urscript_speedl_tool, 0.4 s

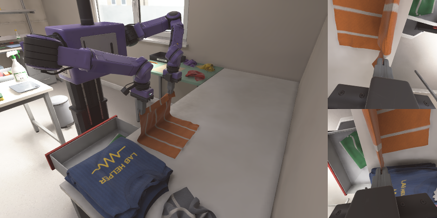R -102 439 731, -7 100 4, 83 8 -56, 3. L 39 436 949, -7 100 5, -83 -9 55, 2. Base. Camera 1416, 0 50 86, 100 0 0

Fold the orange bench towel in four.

speedl(in_tool([0.008, 0.121, 0.084, -0.08, 0.01, -0.05]), a=5) # right
rq_move(254) # right
speedl(in_tool([-0.005, -0.110, 0.087, 0.10, -0.01, -0.05]), a=5) # left
rq_move(250) # left
set_base([0.000, 0.000, 0.000])
